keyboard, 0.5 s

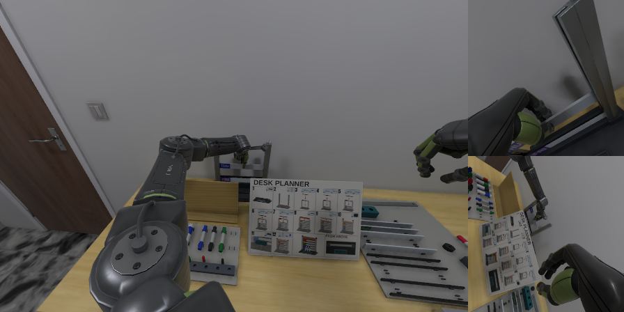R 396 200 259, 21 95 22, -58 -6 81, 11, tips 15 34 124, 23 60 126, 6 60 125, -10 40 66, -22 39 59. L 52 513 734, 1 100 7, -4 7 -100, 0, tips 15 -40 124, 24 -52 125, 6 -53 125, -10 -43 56, -22 -42 51. Base. Head 56 32. Camera 678, 0 53 85, 100 0 0

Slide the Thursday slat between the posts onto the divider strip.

L> f47
